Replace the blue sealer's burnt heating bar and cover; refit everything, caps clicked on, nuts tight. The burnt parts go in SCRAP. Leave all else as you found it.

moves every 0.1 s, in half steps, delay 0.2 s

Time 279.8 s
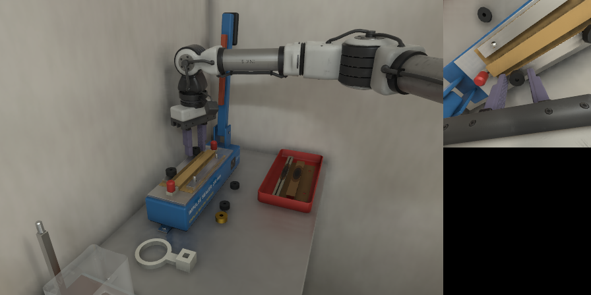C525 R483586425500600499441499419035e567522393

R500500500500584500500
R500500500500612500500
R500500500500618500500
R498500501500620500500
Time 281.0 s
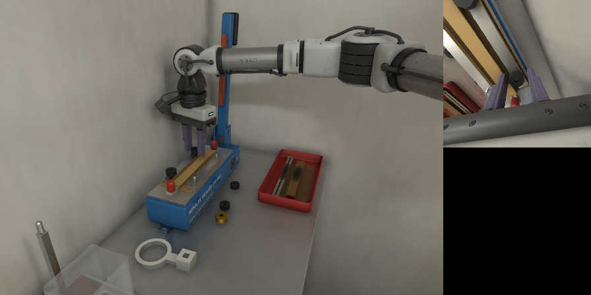C525 R483586425500600499417500555034e566521393

R502500499500382500500
R500500500500382500500
R500500500500382500500
R500500500500380500500e500510500
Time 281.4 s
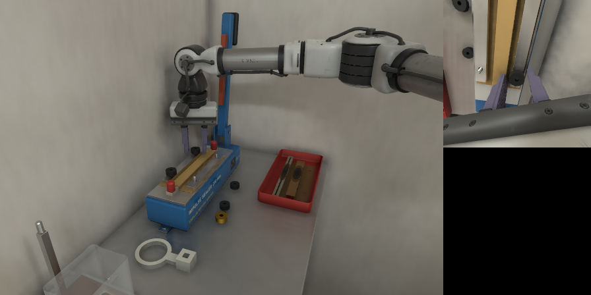C525 R483586425500600499402500479034e567521393

R500500500500388500480
R500500500500422500500
hold
R500500500502530499500
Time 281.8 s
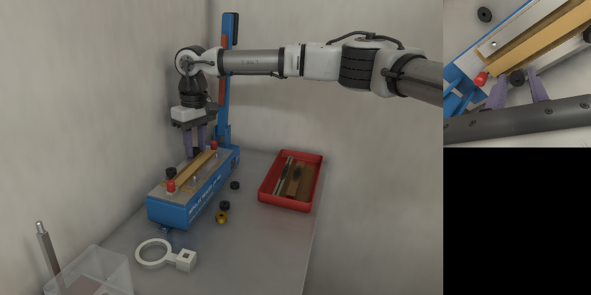C525 R483586425500600499441499419029e567522393

R500500500500584497500
R500502500500614500500
R500502500500620500500
R500500500500618500490
